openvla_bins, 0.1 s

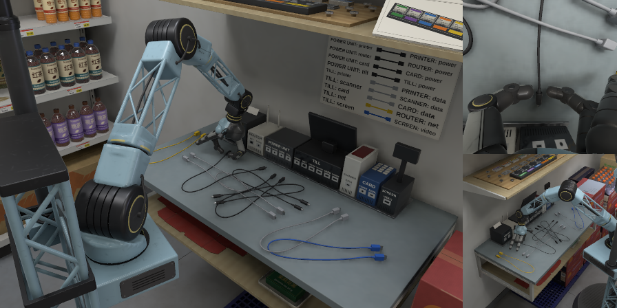R -24 3 1717, -19 80 57, -83 -44 34, 21, tips 0 -23 157, 30 125 157, 0 22 160, -30 125 157. Base. Camera 851, 2 -87 -49

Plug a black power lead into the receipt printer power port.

128 128 128 128 128 128 29 128 131 128 128 128 128 128 126 128 128 128 128 128 128 128
